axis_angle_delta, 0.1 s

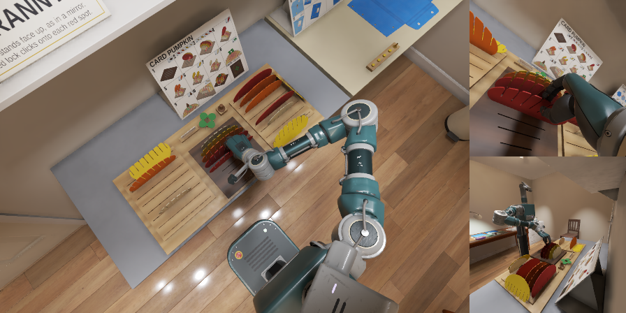R 501 -156 132, 22 -2 -97, 97 -9 22, 17, tips 15 31 124, 23 63 126, 6 62 125, -10 41 62, -21 40 56. Base. Camera 271 44 1082, 20 -19 -96, -65 -76 1

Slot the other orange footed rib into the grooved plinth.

position: 0.3 0.7 2.7; rotation: -0.44 0.42 0.79 0.3; gripper: 1.5; thumb: 0.0 0.1 0.0; index: 0.0 0.0 0.0; middle: 0.0 0.0 0.0; ring: 0.0 0.0 0.2; little: 0.0 0.0 0.2
base: 0.0 0.0 0.0
